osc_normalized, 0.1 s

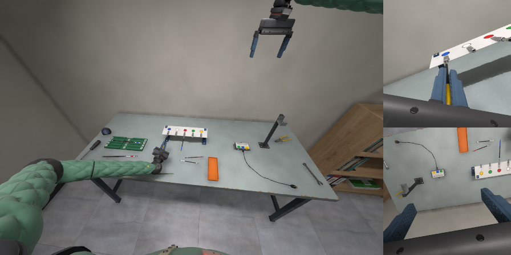R 800 -296 742, 0 0 -100, 0 100 0, 110. L 800 243 120, 99 -11 7, -5 -82 -58, 5. Camera 149 4 879, 74 3 -67, 4 -100 0

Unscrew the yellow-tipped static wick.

[0.000, 0.001, 0.000, 0.000, 0.000, 0.000, -1.00, -0.001, 0.003, 0.001, -0.343, 0.021, 0.002, 1.00]
